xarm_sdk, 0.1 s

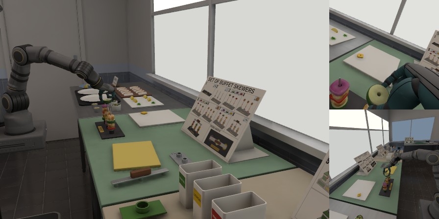R 492 -180 154, 0 43 -90, 100 0 0, 25, tips 13 12 104, 12 62 105, 6 37 58. Base. Camera 296 -1607 473, 32 91 -25, 94 -33 -1
arm.set_servo_cartesian([492.2, -180.4, 154.0, -179.9, -25.2, 90.0])
arm.set_gripper_position(260)
arm.move_thumb(13.1, 12.1, 104.5)
arm.move_index(12.3, 61.7, 105.2)
arm.move_middle(5.7, 37.1, 57.5)
base.move(0.0, 0.0, 0.0)

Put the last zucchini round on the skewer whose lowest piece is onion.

arm.set_servo_cartesian([491.9, -180.4, 146.4, -179.9, -25.2, 90.0])
arm.set_gripper_position(106)
arm.move_thumb(12.7, 16.6, 103.8)
arm.move_index(13.3, 57.1, 104.9)
arm.move_middle(5.7, 37.1, 57.8)
base.move(-0.1, 0.0, 0.0)
